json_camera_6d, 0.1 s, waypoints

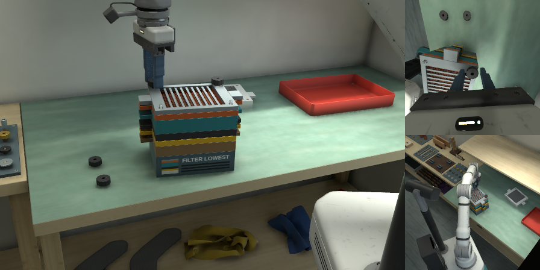R -106 -122 970, -3 90 44, -49 -40 78, 36. Camera 1302, 3 -89 -45
{"arm": {"position": [-0.106, -0.122, 0.970], "rotation": [-0.872, 0.194, -0.449, -0.488, -0.396, 0.778], "gripper": 0.036}}

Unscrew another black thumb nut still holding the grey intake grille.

{"arm": {"position": [-0.107, -0.121, 0.970], "rotation": [-1.000, -0.029, -0.008, 0.005, -0.440, 0.898], "gripper": 0.036}}
